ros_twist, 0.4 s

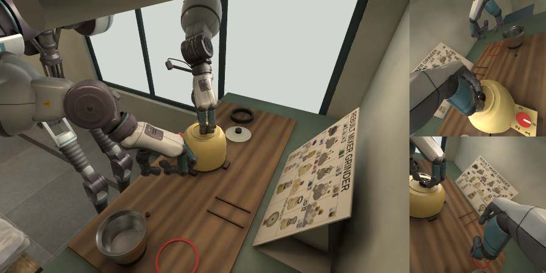R 745 -216 197, 0 0 -100, 86 51 0, 22, tips 24 29 133, 25 88 135, 9 54 93. L 695 44 169, 0 2 -100, -74 67 1, 23, tips 22 -34 153, 34 -78 155, 9 -77 155. Base. Camera 1026 -507 629, -40 67 -62, 87 50 -2

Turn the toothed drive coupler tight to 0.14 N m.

right_twist: {linear: {x: 0.000, y: 0.000, z: 0.000}, angular: {x: 0.00, y: 0.00, z: 0.00}}
right_gripper: {position: 0.022}
right_thumb: {thumb_x: 0.000, thumb_y: 0.000, thumb_z: 0.000}
right_index: {index_x: 0.000, index_y: 0.000, index_z: 0.000}
right_middle: {middle_x: 0.000, middle_y: 0.000, middle_z: 0.000}
left_twist: {linear: {x: -0.001, y: -0.001, z: -0.001}, angular: {x: 0.00, y: 0.01, z: -0.81}}
left_gripper: {position: 0.008}
left_thumb: {thumb_x: 0.000, thumb_y: 0.000, thumb_z: 0.000}
left_index: {index_x: 0.000, index_y: 0.000, index_z: 0.000}
left_middle: {middle_x: 0.000, middle_y: 0.000, middle_z: 0.000}
cmd_vel: {linear: {x: 0.000, y: 0.000}, angular: {z: 0.000}}
